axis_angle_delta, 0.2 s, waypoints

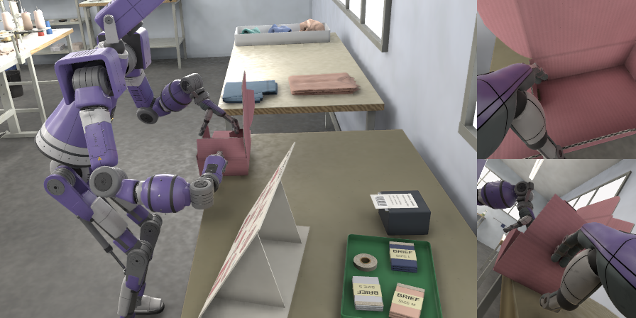R 434 -171 849, 14 78 -60, 11 59 80, 52, tips 15 14 124, 24 80 125, 6 81 125, -10 41 66. L 396 112 869, -8 -47 -88, -99 -6 12, 96, tips 2 9 122, 21 -129 107, 5 -132 108, -14 -133 103. Base. Camera 627 -1618 1579, -8 90 -43, 100 6 -5

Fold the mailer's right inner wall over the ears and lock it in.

right position: 0.4 1.9 1.7; rotation: 0.99 -0.13 0.00 1.6; gripper: 5.1; thumb: 0.0 0.0 0.0; index: 0.0 0.0 0.0; middle: 0.0 0.0 0.0; ring: 0.1 0.0 0.0
left position: 0.1 0.1 -1.0; rotation: -0.67 -0.59 -0.44 0.9; thumb: -0.2 -0.3 0.1; index: 0.0 0.0 0.1; middle: -0.7 -0.1 -0.1; ring: 0.5 0.7 0.4
base: 0.0 0.0 0.0
